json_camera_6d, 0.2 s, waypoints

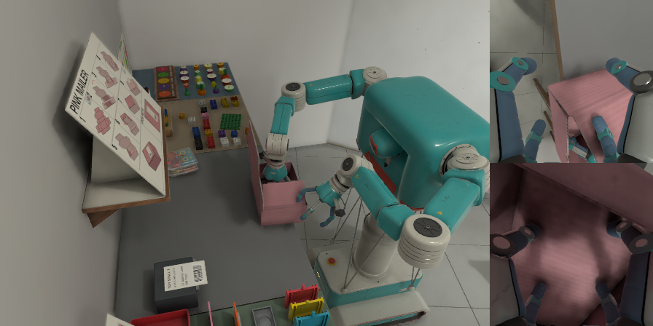R 109 101 1328, 0 77 64, 97 15 -18, 93, tips 0 -53 123, 57 0 122, 0 54 123, -57 0 123. L 211 153 1145, -52 65 55, -53 26 -81, 100, tips 0 57 123, 57 0 123, 0 -57 123, -48 0 124. Base. Camera 1721, 0 -77 -64
{"right": {"position": [0.109, 0.101, 1.328], "rotation": [0.235, -0.618, 0.750, 0.972, 0.151, -0.181], "gripper": 0.093, "thumb": [0.000, -0.053, 0.123], "index": [0.057, 0.000, 0.122], "middle": [0.000, 0.054, 0.123], "ring": [-0.057, 0.000, 0.123]}, "left": {"position": [0.211, 0.153, 1.145], "rotation": [0.665, 0.717, -0.210, -0.532, 0.257, -0.807], "gripper": 0.100, "thumb": [0.000, 0.057, 0.123], "index": [0.057, 0.000, 0.123], "middle": [0.000, -0.057, 0.123], "ring": [-0.048, 0.000, 0.124]}, "base": [0.000, 0.000, 0.000]}

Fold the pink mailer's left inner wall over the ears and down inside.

{"right": {"position": [0.108, 0.111, 1.341], "rotation": [0.240, -0.618, 0.749, 0.971, 0.156, -0.182], "gripper": 0.098, "thumb": [0.000, -0.056, 0.123], "index": [0.055, 0.000, 0.123], "middle": [0.000, 0.055, 0.124], "ring": [-0.056, 0.000, 0.123]}, "left": {"position": [0.208, 0.149, 1.150], "rotation": [0.667, 0.710, -0.227, -0.531, 0.239, -0.813], "gripper": 0.100, "thumb": [0.000, 0.056, 0.123], "index": [0.056, 0.000, 0.123], "middle": [0.000, -0.057, 0.122], "ring": [-0.064, 0.000, 0.123]}, "base": [0.000, 0.000, 0.000]}
